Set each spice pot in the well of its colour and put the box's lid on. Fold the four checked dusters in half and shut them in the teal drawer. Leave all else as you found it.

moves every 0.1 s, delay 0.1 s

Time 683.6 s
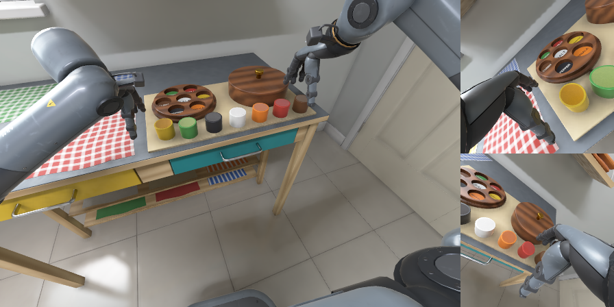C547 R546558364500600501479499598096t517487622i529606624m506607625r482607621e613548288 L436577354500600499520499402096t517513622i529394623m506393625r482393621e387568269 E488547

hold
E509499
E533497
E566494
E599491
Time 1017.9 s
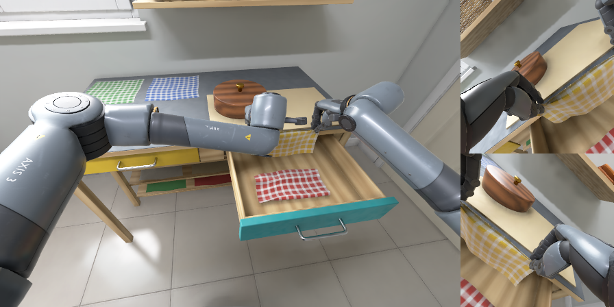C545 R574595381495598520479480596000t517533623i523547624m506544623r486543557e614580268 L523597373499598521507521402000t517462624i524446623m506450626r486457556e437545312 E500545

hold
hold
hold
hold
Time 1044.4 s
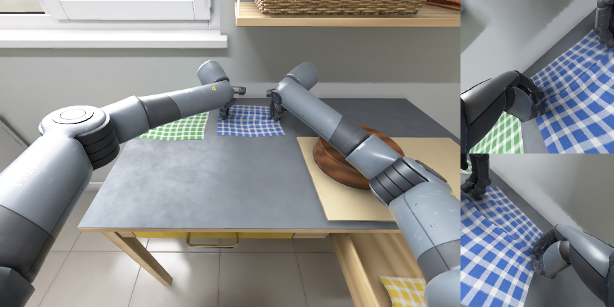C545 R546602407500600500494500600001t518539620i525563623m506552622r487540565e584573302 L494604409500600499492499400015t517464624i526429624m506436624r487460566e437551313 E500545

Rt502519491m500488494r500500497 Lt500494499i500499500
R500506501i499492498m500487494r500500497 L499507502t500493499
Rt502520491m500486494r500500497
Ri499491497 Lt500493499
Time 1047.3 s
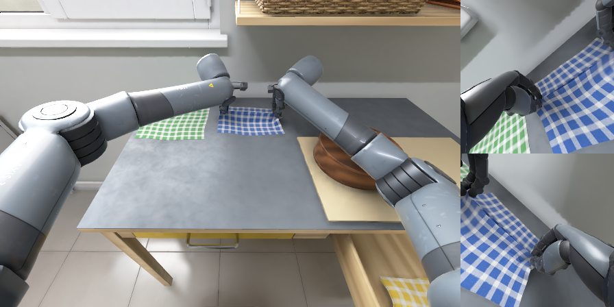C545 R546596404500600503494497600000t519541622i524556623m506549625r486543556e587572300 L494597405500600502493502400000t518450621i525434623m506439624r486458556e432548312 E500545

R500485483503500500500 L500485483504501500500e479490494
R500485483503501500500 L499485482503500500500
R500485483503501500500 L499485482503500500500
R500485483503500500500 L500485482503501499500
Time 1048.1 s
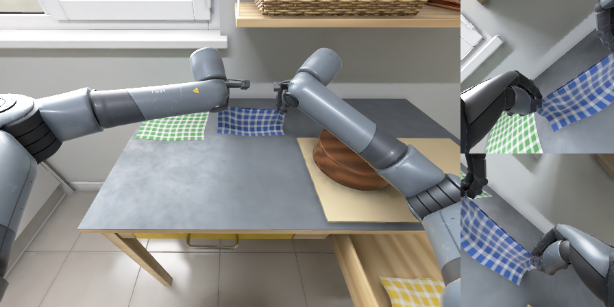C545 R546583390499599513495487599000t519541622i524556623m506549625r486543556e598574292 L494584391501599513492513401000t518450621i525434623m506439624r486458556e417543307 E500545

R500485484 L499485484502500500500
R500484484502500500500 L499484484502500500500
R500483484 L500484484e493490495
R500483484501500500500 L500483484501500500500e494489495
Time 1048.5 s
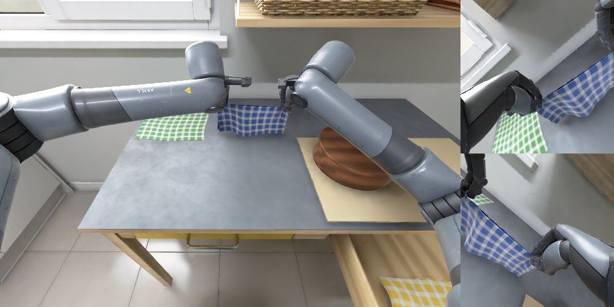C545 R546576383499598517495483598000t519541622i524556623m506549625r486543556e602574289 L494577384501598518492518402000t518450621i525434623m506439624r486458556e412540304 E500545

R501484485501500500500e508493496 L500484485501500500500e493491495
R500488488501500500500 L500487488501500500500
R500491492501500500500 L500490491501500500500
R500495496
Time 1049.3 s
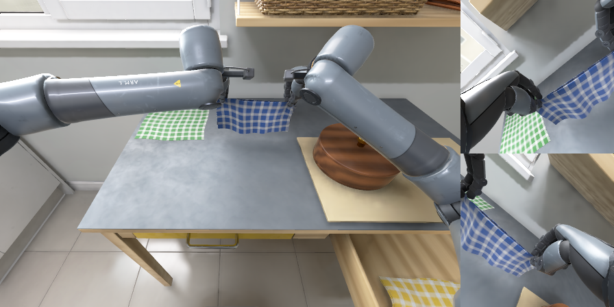C545 R545568375499598520495480598000t519541622i524556623m506549625r486543556e605571287 L494569376502598520492520402000t518450621i525434623m506439624r486458556e409536302 E500545

hold
hold
hold
B500500501
B500500508
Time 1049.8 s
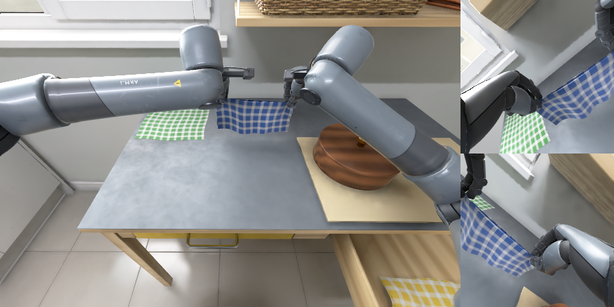C545 R545568375499598520495480598000t519541622i524556623m506549625r486543556e605571287 L494569377502598520492520402000t518450621i525434623m506439624r486458556e409536302 E500545

B500500520
L498500499 B500500536
R498500500 B500500549
L497500500 B500500559
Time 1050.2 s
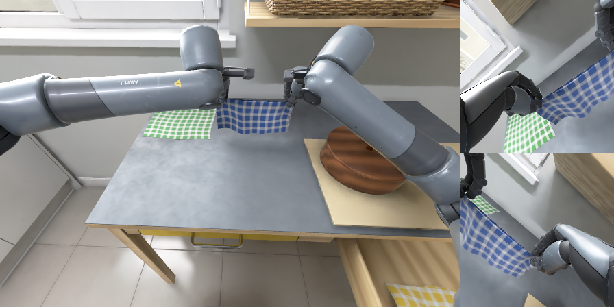C545 R545568375499598520495480598000t519541622i524556623m506549625r486543556e604571287 L494569376501598520492520402000t518450621i525434623m506439624r486458556e409536302 E500545

R498499500 B500500566
L498500500 B500500571
R500500500500499500500 B500500574
B500500574
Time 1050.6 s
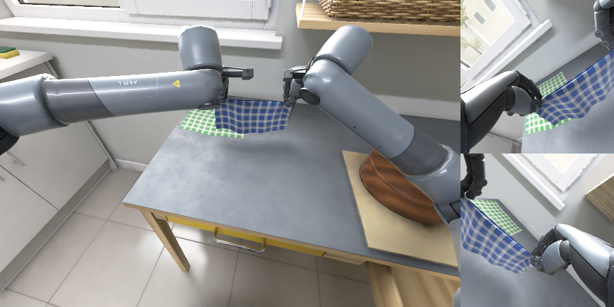C545 R545568376499598520495480598000t519541622i524556623m506549625r486543556e604571287 L494569376501598520492520402000t518450621i525434623m506439624r486458556e409536302 E500545

B500500569
B500500562
R501499499t502526487 B500500552
L501499500 B500500541
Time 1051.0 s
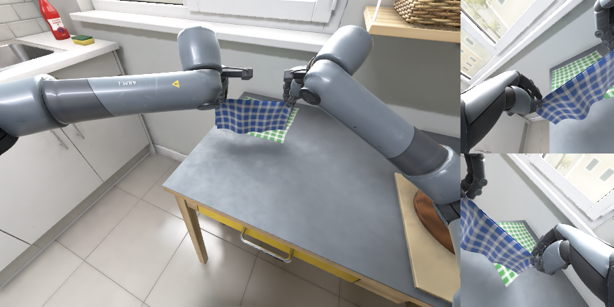C545 R545568376499598520494480598000t519541622i524556623m506549625r486543556e605571287 L494569376502598520492520402000t518450621i525434623m506439624r486458556e409536302 E500545

B500500528
R502500499 L502500500 B500500513
R503500499 B497500502
L502500499 B489500499
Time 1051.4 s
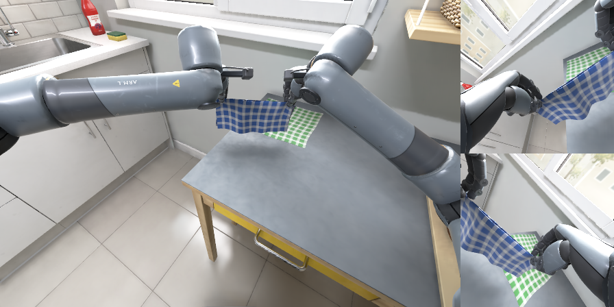C545 R545568375499598520494480598000t519542622i524556623m506549625r486543556e605571287 L494569377502598520492520402000t518450621i525434623m506439624r486458556e409536302 E500545

B478500499
R500498497501501500500 B469500500
L499497497 B460500501
B452500501
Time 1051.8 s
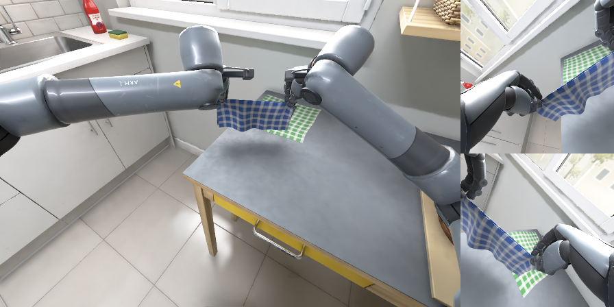C545 R545568375499598520495480598000t519542622i524556623m506549625r486543556e605571286 L494570376502598520492520402000t518450621i525434623m506439624r486458556e409536302 E500545

B444500501
B439500501
B436500502
B433500502
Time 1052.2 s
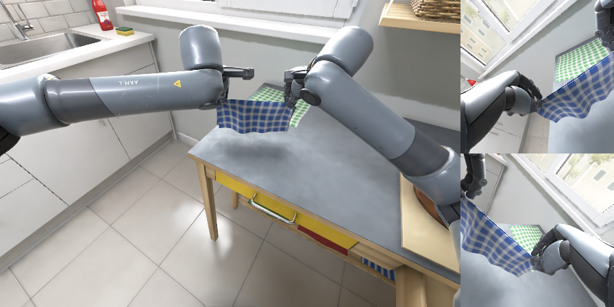C545 R545568375499598520495480598000t519542622i524556623m506549625r486543556e605571287 L494569376502598520492520402000t518450621i525434623m506439624r486458556e409536302 E500545

B432500502
B433500502
B436500502
B440500502
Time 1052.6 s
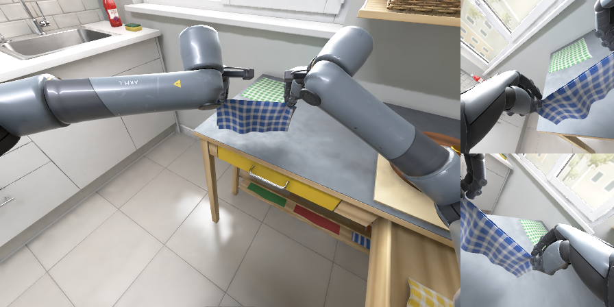C545 R545568375499598520495480598000t519542622i524556623m506549625r486543556e605571287 L494569377502598520492520402000t518450621i525434623m506439624r486458556e409536302 E500545

B445500501
B451500501
B459500501
B468500501
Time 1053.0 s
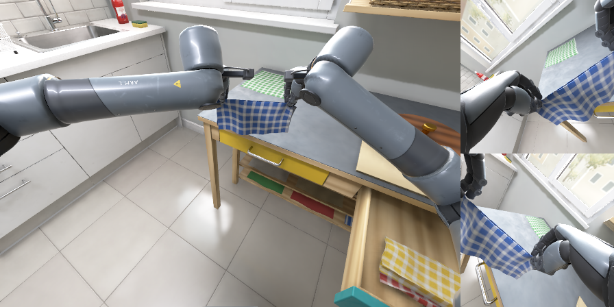C545 R545568376499598520495480598000t519542622i524556623m506549625r486543556e605571287 L494569377502598520492520402000t518450621i525434623m506439624r486458556e409536303 E500545

B479500500
B489500500
B497500497
B500500488
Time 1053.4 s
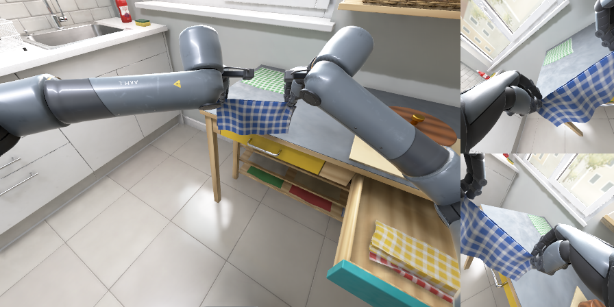C545 R545568376499598520495480598000t519542622i524556623m506549625r486543556e605571287 L494569377502598520492520402000t518450621i525434623m506439624r486458556e409536303 E500545

B500500475
R502499499 L502499499 B500500462
R503499498 B500500452
B500500443
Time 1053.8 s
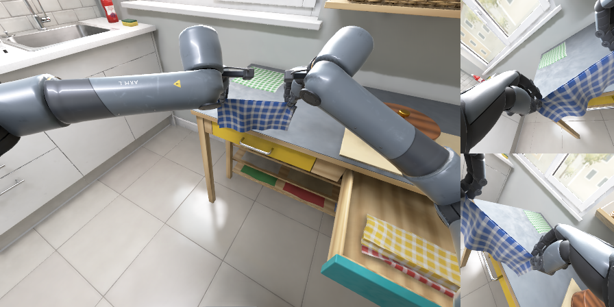C545 R546568375499598520495480598000t519542622i524556623m506549625r486543556e605571287 L494569376502598520492520402000t518450621i525434623m506439624r486458556e410536302 E500545

R501500500 B501500436
L500500500 B501500429
R502500500 L501500500 B500500425
B500500422
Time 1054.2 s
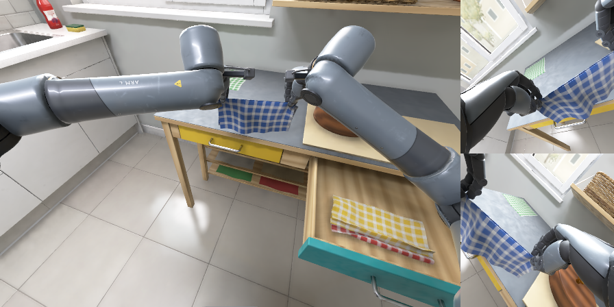C545 R546568375499598520495480598000t519542622i524556623m506549625r486543556e605571286 L495569376502598520492520402000t518450621i525434623m506439624r486458556e410536302 E500545

B500500421
B500500424
Rt502526487 Li499511497 B500500428
B500500434
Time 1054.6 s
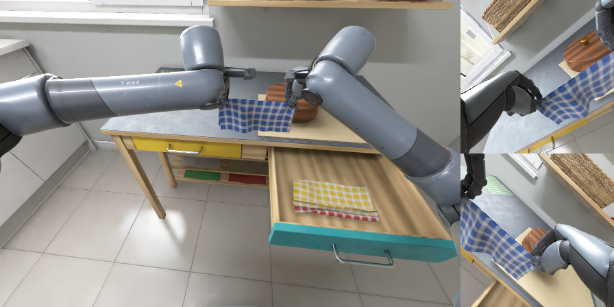C545 R546568375499598520495480598000t519542622i524556623m506549625r486543556e605571286 L495569376502598520492520402000t518449621i525434623m506440624r486458556e409536302 E500545

B500500442
B500500452
B500500462
R498499500 L498500500 B500500475
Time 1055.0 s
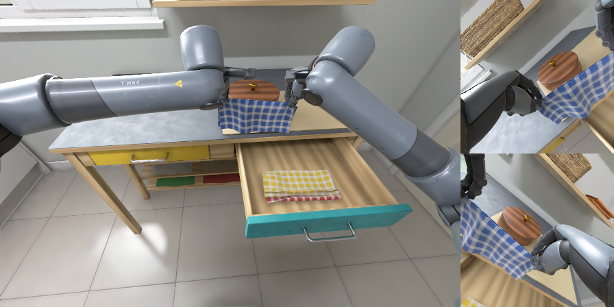C545 R546568375499598520495480598000t519542622i524556623m506549625r486543556e605571286 L495569377501598520492520402000t518449621i525434624m506440624r486458556e409536302 E500545

B500500487
R498500500 L497500500
hold
hold
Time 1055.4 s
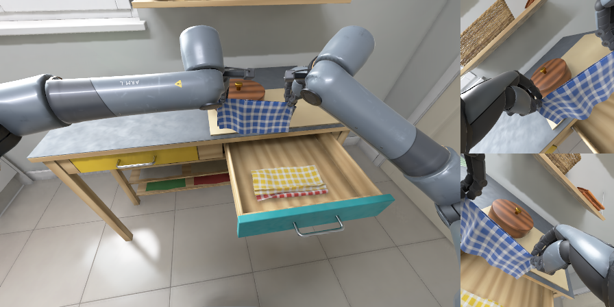C545 R546568375499598520495480598000t519542622i524556623m506549625r486543556e605571287 L494569377501598520492520402000t518449621i525434624m506440624r486458556e409536302 E500545

hold
hold
hold
R505501501500499500500 L505502499500499500500
R511503502500498500500 L511504498500498500500
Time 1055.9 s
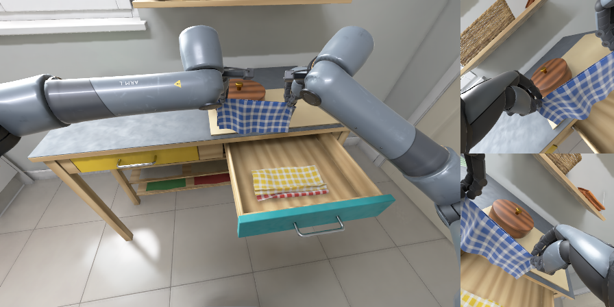C545 R545568375499598520495480598000t519542622i524556623m506549625r486543556e605571287 L494569377502598520492520402000t518449621i525434624m506440624r486458556e409536302 E500545

R518506503500496500500 L518506497500497500500
R522508504500495500500 L522507496500495500500
R524508505500495500500 L524508495501495500500
R524508505501495500500 L524508495501495500500
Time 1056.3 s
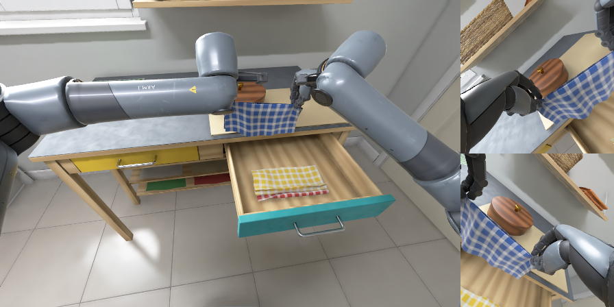C545 R552571377498598520490480597000t519542622i524556623m506549625r486543556e608572282 L501572375501598520497520402000t518449621i525434624m506440624r486458556e416537306 E500545

R523508505501495500500 L523509495500495500500
R523509505500495501500 L523510496500495500500e524501508
R522512505500495500500 L522513497501496500500e524502507
R520516505500496500500 L521516497501496500500e522505506
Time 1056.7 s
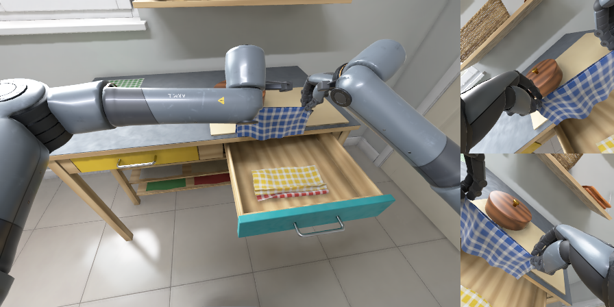C545 R562574379496598521482479596000t519542622i524556623m506549625r486543556e612573277 L511576373499598520505520402000t518449621i525434624m506440624r486458556e426538310 E500545

R516519505500497500500 L517519499500496500500
R514522505500497500500 L514523500
R511525504 L511525501500498500500
R509525504500499500500 L509525501
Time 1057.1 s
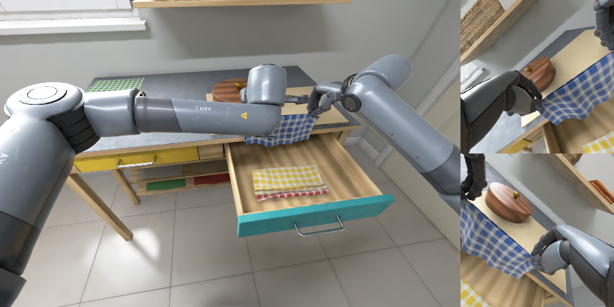C545 R570582381495598520477479595000t519542622i524556623m506549625r486543556e614575273 L519584373498598520509521403000t518449621i525434624m506440624r486458556e434542312 E500545

R506521503500499500500 L506522501
R504516502500499500500 L504515501
R502508501 L502508500
L501503499500499500500
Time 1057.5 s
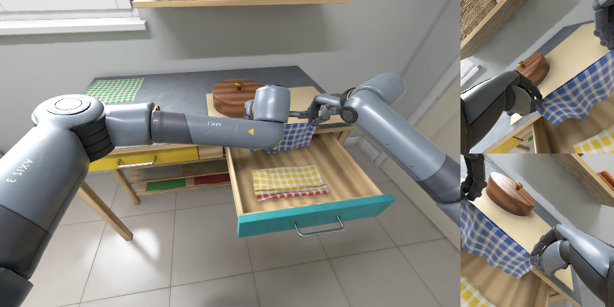C545 R573592383495598520476479595000t519542622i524556623m506549625r486543556e614578271 L522593373498598521511521403000t518449621i525434624m506440624r486458556e438546312 E500545

hold
L499499500
hold
hold
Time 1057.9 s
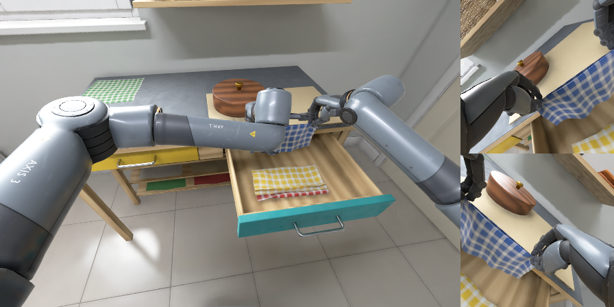C545 R573592383495598520475479595000t519542622i524556623m506549625r486543556e614578270 L523594373497598521512521403000t518449621i525434624m506440624r486458556e439547313 E500545

hold
hold
hold
hold
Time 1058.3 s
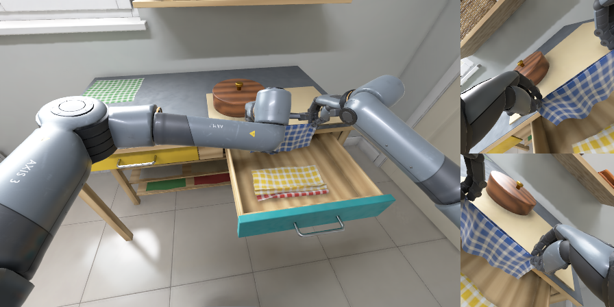C545 R573592383495598520475479595000t519542622i524556623m506549625r486543556e614578270 L523594373497598521512521403000t518449621i525434624m506440624r486458556e439547313 E500545

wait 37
R500503499 L500503500
R500507498501500500500 L500507499501500500500e499500501
R500512498 L500511498
R500514498501500500500 L500513498501500500500
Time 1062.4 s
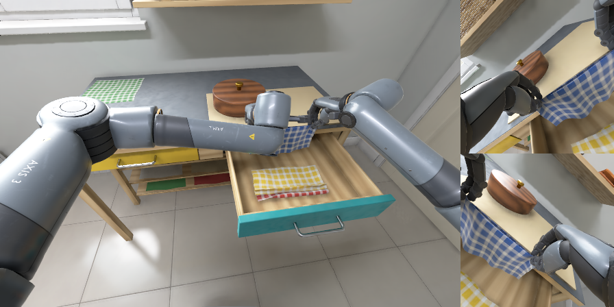C545 R573594382495598521475479595000t519542622i524556623m506549625r486543556e614579270 L523596373497598521512522403000t518449621i525434624m506440624r486458556e439547313 E500545

R500515497 L500516496
R501514494 L501515494
R502511491 L501512491
R502509488 L501509488
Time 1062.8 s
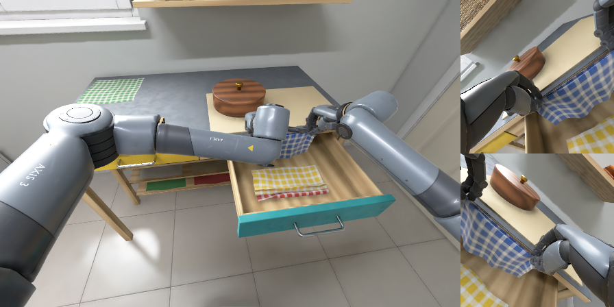C545 R573601380495598521475478594000t519542622i524556623m506549625r486543556e614582267 L523603371497598522512522403000t518449621i525434624m506440624r486458556e439550312 E500545

R502508487499500500500 L502507487499500500500
R502508486 L502508486498500500500
R502507486498500500500 L502508487e501502500
R502507486 L502508486499500500500
